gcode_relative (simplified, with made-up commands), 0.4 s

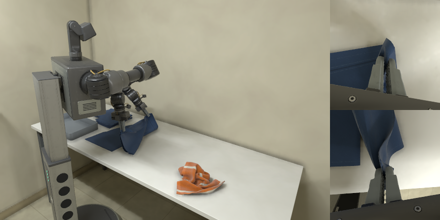R 291 -39 167, 7 -12 -99, 56 -82 14, 5. L 620 180 121, 52 -28 -81, -8 -96 28, 6. Base. Camera -316 -1314 850, 55 75 -36, 81 -58 4

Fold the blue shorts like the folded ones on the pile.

T1 G91 G1 X7.0 Y-14.4 Z0.7 A-0.1 B0.1 C-3.0 S6.7
T2 G91 G1 X17.6 Y-31.6 Z0.7 A-0.2 B0.3 C-2.8 S7.0
M100 (base) -8.6 -0.2 3.4
